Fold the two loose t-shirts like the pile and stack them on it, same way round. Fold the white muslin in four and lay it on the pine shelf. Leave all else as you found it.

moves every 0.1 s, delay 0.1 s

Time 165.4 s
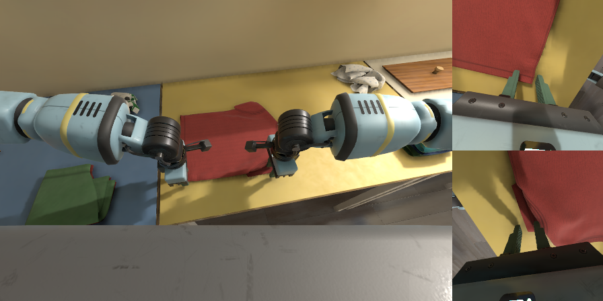C558 R537626309499600505485495599026e609548288 L468626303500600503515503401035e397544291 E500558

R500507500 L500508500
R500506500 L500506500
hold
hold
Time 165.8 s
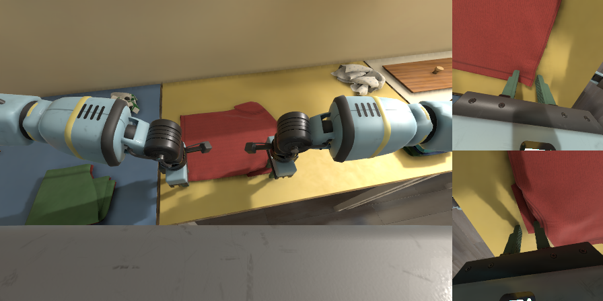C558 R537628309499600505485495599026e609549288 L468628303500600503515503401035e397546291 E500558

R500501500 L500501500
R500502500 L500502500
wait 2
R500502501500500500497 L500501501500501500495
R500502502500500500495 L500502502500501500491
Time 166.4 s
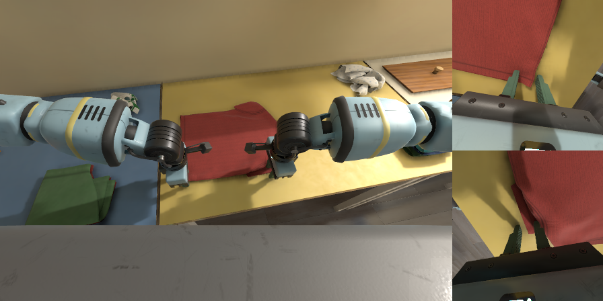C558 R537628309499600505485495599026e609549288 L468629303500600503515503401034e397546291 E500558

L500502503500500500500
R500502501499500500497 L500501503500499500494
R500502502 L500501503
R500502501500500500496 L499502503500500500496
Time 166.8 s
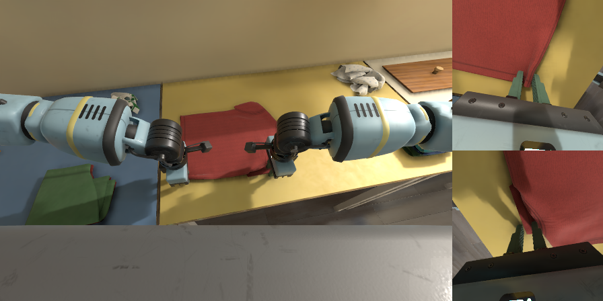C558 R537628310499600505485495599017e609549288 L468629304500600504515504401020e398546292 E500558

R500502502 L499502503
R500502501500500499497 L499502503499500500495
R500502502 L499502504
R500502502499500500494 L499502503500500500495
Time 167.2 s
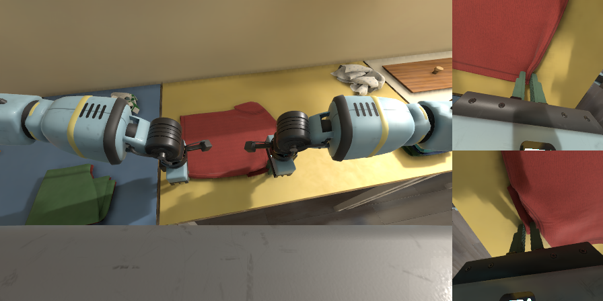C558 R537628310499600506485494599011e608549288 L468629305500600503514503401011e398546292 E500558

R500502502499500500494 L499502503500500500495
R500502502e498497502 L499502502
R500502502 L499502503
R500502502
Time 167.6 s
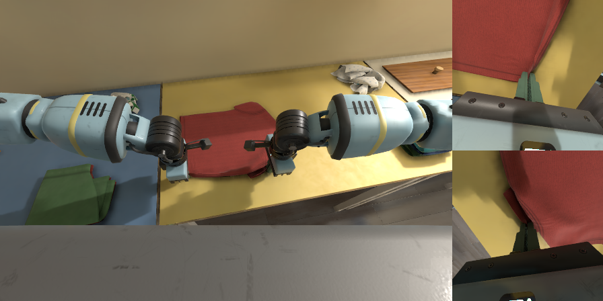C558 R537628311499600505485495599003e608549289 L468629306500600503514503401004e398546292 E500558

hold
hold
hold
R501500497500502500500
R501498494500503500500
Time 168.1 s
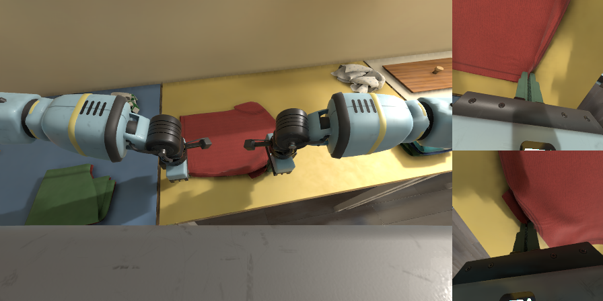C558 R537628311499600505486495599002e608548289 L468629306500600503514503401004e398546292 E500558

R501497492500504500500
R501497491500505500500
R501498491500506501500
R501499490500507501500 L500502501
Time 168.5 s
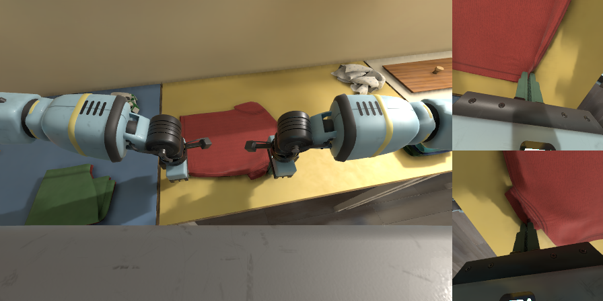C558 R537627308500600505491495599002e609548288 L468629306500600503514503401004e398546292 E500558

R501499489500507500500
R501499489500508500500
R501499489500509500500
R502499488500508501500
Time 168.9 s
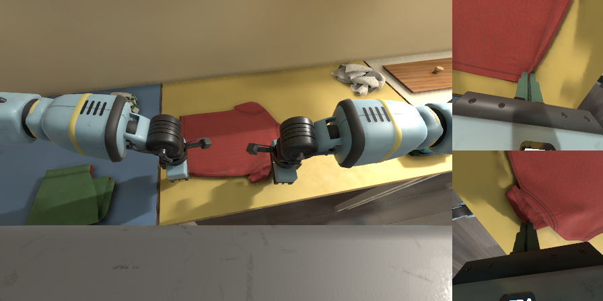C558 R538626303499600506502495600002e611549287 L468629306500600503514503401004e398546292 E500558

R502500488500508501500
R501500487499509500500
R501499488499509500500
R501499489500508500500
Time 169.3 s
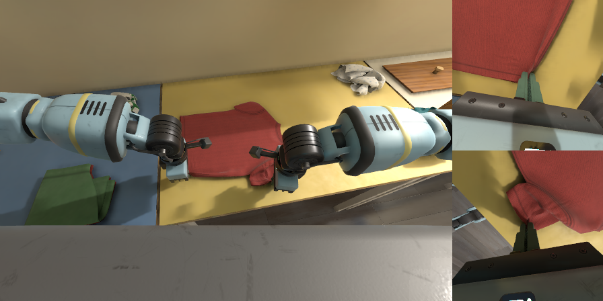C558 R539626297499600505517495598002e613550285 L468629306500600503514503401004e398546292 E500558

R501500490500507501500
R501500490500507501500e503499498
R501499491500506500500
R500499493500505500500
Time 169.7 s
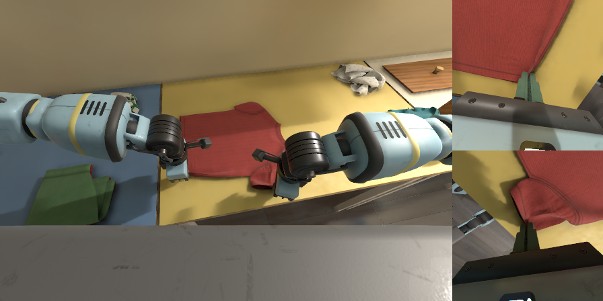C558 R539626293499600505526495596002e614551284 L468629306500600503514503401004e398546292 E500558

R500500494500504500500
R501500495500504500500
R501500497
hold
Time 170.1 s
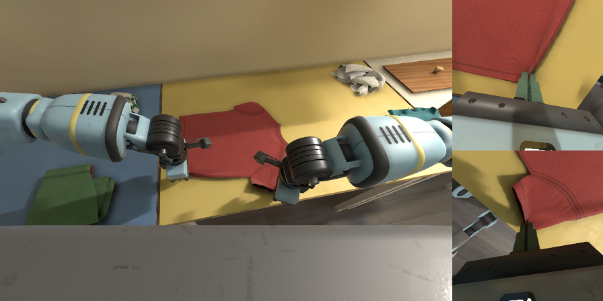C558 R539626290499600506534495594002e615551284 L468629306500600503514503401004e398546292 E500558

hold
hold
R500498500 L499501501
R500495500499499500500 L499500501
R500493501499498500500 L500499501
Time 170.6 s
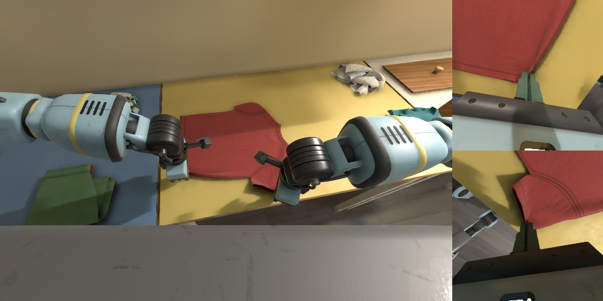C558 R539625290499600505533495594002e615551284 L468628306500600503514503401004e398546292 E500558

R499492502499498500500 L500498501499500500500
R499491502499498500500 L500497501
R499490503499497500500 L500497501499500500500
R500489504499497500500 L500496500499500500500
